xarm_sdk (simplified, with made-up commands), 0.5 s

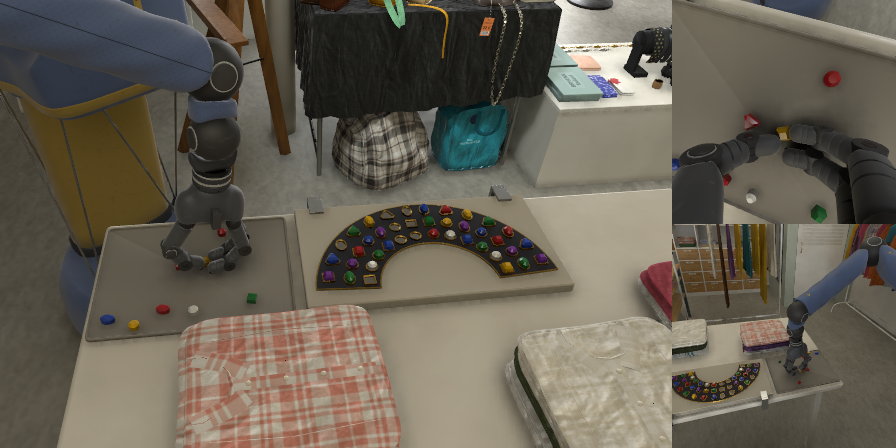R 688 -174 -10, -6 -15 -99, 39 91 -16, 5, tips 0 -15 159, 15 15 161, -15 9 160. Base. Camera 1339 -530 725, -52 54 -66, 70 71 3
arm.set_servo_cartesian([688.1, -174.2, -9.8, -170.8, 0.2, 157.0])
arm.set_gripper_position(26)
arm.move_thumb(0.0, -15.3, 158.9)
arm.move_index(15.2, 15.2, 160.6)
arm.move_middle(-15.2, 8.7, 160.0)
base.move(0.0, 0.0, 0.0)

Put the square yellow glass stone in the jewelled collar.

arm.set_servo_cartesian([689.2, -173.5, -0.8, -170.8, 0.1, 156.2])
arm.set_gripper_position(2)
arm.move_thumb(0.0, -12.2, 157.0)
arm.move_index(15.2, 11.7, 158.8)
arm.move_middle(-15.2, 6.2, 159.1)
base.move(0.0, 0.1, 0.0)
